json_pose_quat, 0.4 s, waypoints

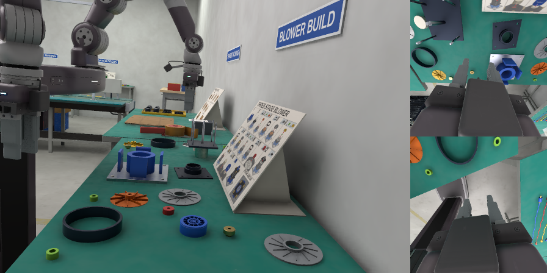R 270 -374 163, -1 0 -100, 12 -99 0, 38. L 430 246 219, 0 -1 -100, 14 -99 1, 44. Base. Camera 714 -868 326, -18 97 -18, 97 20 9
{"right": {"position": [0.270, -0.374, 0.163], "rotation": [0.001, 0.998, 0.061, -0.007], "gripper": 0.038}, "left": {"position": [0.430, 0.246, 0.219], "rotation": [0.005, 0.997, 0.072, -0.003], "gripper": 0.044}, "base": [0.000, 0.000, 0.000]}

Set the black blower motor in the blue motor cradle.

{"right": {"position": [0.303, -0.238, 0.107], "rotation": [0.002, 0.992, 0.128, -0.002]}, "left": {"position": [0.467, 0.367, 0.194], "rotation": [0.004, 0.990, 0.143, 0.003]}}
